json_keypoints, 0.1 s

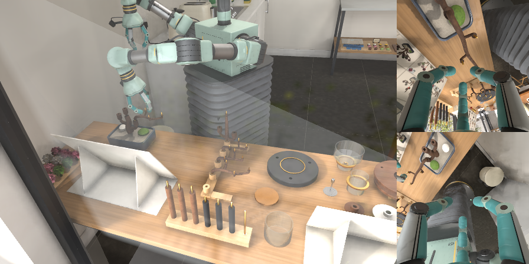R 400 -197 1160, 1 0 -100, -72 -70 -1, 46, tips 0 -31 147, 27 16 146, -27 15 147. L 524 50 971, -22 14 -97, -79 -61 9, 33, tips 0 25 147, 21 -12 146, -21 -12 147. Base. Camera 944 1083 1577, -45 -69 -57, -80 59 -8
{"right": {"points": [399.5, -197.6, 1280.2, 423.7, -174.2, 1160.4, 376.5, -220.0, 1159.9], "thumb": [0.0, -30.8, 146.6], "index": [27.0, 15.7, 146.3], "middle": [-26.6, 15.2, 146.8]}, "left": {"points": [550.7, 33.0, 1087.3, 503.6, 34.2, 973.8, 545.3, 66.3, 969.1], "thumb": [0.0, 24.6, 146.7], "index": [21.0, -12.3, 146.5], "middle": [-21.1, -11.9, 146.8]}, "base": [0.0, 0.0, 0.000]}

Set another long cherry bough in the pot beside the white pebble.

{"right": {"points": [399.7, -198.1, 1280.0, 423.9, -174.7, 1160.2, 376.6, -220.7, 1159.8], "thumb": [0.0, -30.9, 146.6], "index": [26.6, 15.4, 146.2], "middle": [-26.6, 15.1, 146.7]}, "left": {"points": [533.1, 95.4, 1088.5, 488.0, 96.3, 974.2, 529.8, 128.5, 970.2], "thumb": [0.0, 23.8, 146.2], "index": [21.1, -12.2, 146.4], "middle": [-20.5, -11.9, 146.9]}, "base": [-0.1, 0.0, 0.000]}
